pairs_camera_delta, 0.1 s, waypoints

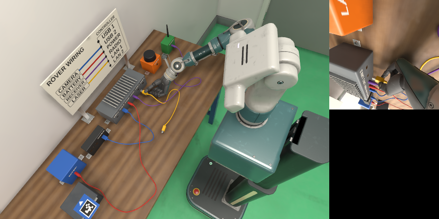R -92 -89 1131, -86 49 -14, 12 46 88, 3, tips 16 33 124, 16 58 125, 7 45 63, -10 43 56, -22 41 51. Base. Camera 1804, -11 -47 -88

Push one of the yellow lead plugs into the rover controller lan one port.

position x=-6 y=-1 z=+3 rotation rx=-0.3 ry=-0.7 rz=+0.1 grip=-3 thumb thumb_x=+0 thumb_y=+6 thumb_z=-2 index index_x=+1 index_y=-6 index_z=-2 middle middle_x=+0 middle_y=+0 middle_z=+0 ring ring_x=+0 ring_y=+0 ring_z=+0 little little_x=+1 little_y=-1 little_z=+1
